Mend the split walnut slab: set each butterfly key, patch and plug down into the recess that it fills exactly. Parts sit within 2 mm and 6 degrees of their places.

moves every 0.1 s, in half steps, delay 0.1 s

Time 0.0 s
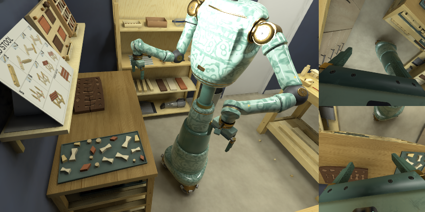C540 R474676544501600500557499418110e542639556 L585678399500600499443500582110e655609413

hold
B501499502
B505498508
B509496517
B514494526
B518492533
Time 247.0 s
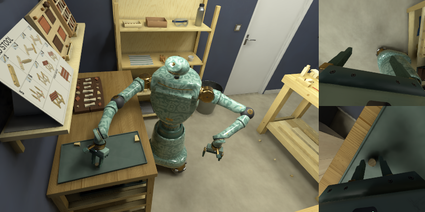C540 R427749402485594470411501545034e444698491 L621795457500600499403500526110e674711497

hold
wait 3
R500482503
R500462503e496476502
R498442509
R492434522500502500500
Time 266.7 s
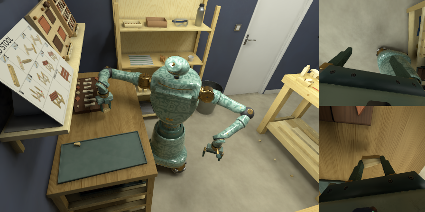C540 R417732509501600500582500557049e410694578 L621795457500600499403500526110e674711497

R461500572502536501500
R465498570502536501500
R470500572500536500500e533508563
R470500574501536498500e536510563
R470500577501538498500e538506557
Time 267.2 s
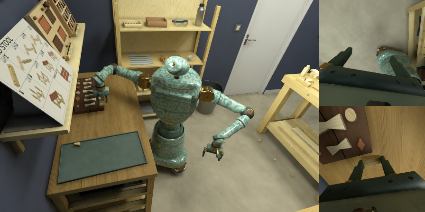C540 R407732529500600499597500525049e418696596 L621795457500600499403500526110e674711497

R473500574502536501500e538504551
R470500574502536501500
R470500574500536500500
R471500576500538500500
R473500574500536500500e538502536
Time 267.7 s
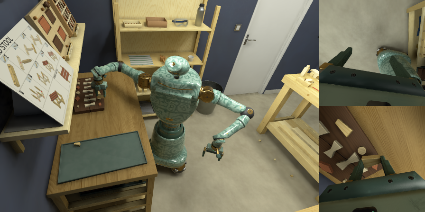C540 R399732549500600499599500490049e429697611 L621795457500600499403500526110e674711497

R471500576500536500500e535504530
R470500574502536501500e533502529
R471500576502536501500e530500523
R471500576500538500500e527500521
R471500576500538500500e527498518
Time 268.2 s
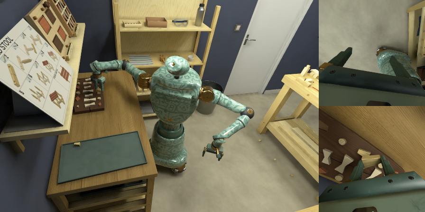C540 R391732570500600499590500456049e439697619 L621795457500600499403500526110e674711497

R471500576502536501500e522498514
R470500574502536501500e513500509
R470498574500536500500e513498509
R471500576500536500500e510498506
R473500574502536501500e503500503
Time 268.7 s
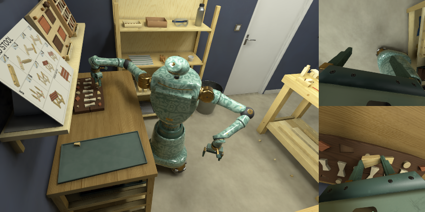C540 R382732590500600499569499428049e444697623 L621795457500600499403500526110e674711497

R471504573502538501500e502502501
R472510569502536501500e498506499
R478518553500530500500
R485524535500524500500
R493520518502514501500
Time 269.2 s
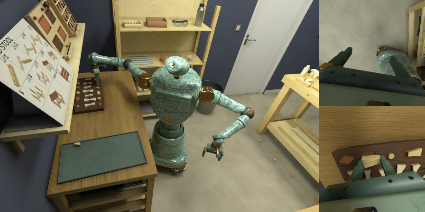C540 R375735608500600499543499409049e444698623 L621795457500600499403500526110e674711497

R498512506502508501500
R500506500
hold
hold
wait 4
R500506500
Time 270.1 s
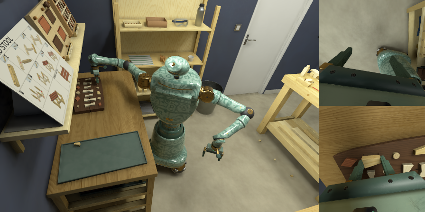C540 R375738609499600500537500407049e444700623 L621795457500600499403500526110e674711497

R502514501
R502514501
R500512500
R500510500
R502510501
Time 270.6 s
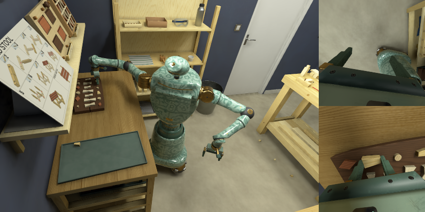C540 R375741609499600500537500407049e445702623 L621795457500600499403500526110e674711497

R502510501
R500516500e501516498
R500516500e501518498
R500512500e501514498
hold
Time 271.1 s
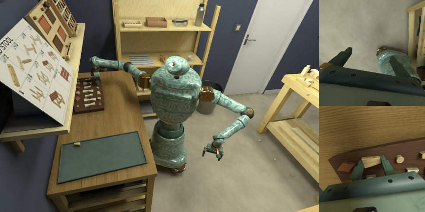C540 R375744609499600500537500407049e445704623 L621795457500600499403500526110e674711497

hold
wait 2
R500506500
R498502499500500500510
R498500499500500500508
hold
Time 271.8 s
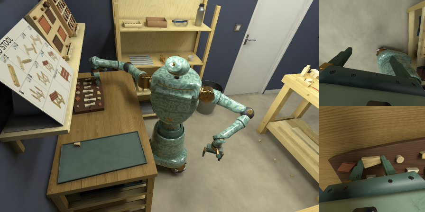C540 R375744609499600500537500407059e445704623 L621795457500600499403500526110e674711497

hold
hold
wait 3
R500484500
R501468493500498500500
R504466471500490500500
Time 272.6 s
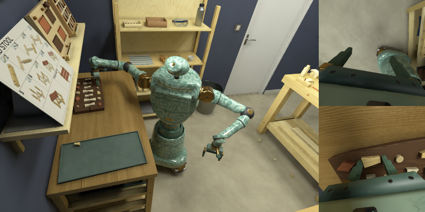C540 R375742609499600500537500407057e445703623 L621795457500600499403501526110e674711497

R505474449500482497478e485480493
R505484433501474496500e481488489
R505492427503468497500e478492486
R506496426503466497500e473492482
R506498429501464496500e475494481
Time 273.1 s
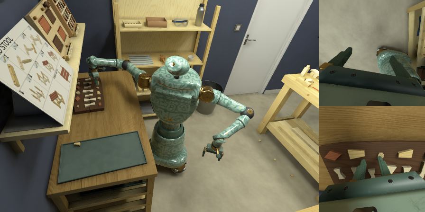C540 R376737595501600501554501416035e441698621 L621795457500600499403500526110e674711497

R506498429501464496500e472496478
R506498429503464497500e467494474
R505498427503464497500e468496472
R505500427503464497500e467500468
R505500427503466497500
